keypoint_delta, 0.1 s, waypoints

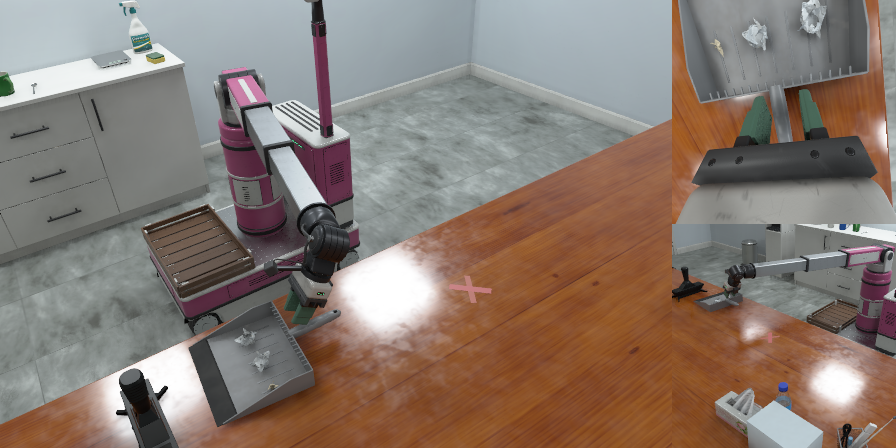R -142 863 900, -45 87 -21, -42 0 91, 37. Camera 1703, -4 57 82, 100 6 0

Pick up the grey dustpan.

R501500500512500473487500525
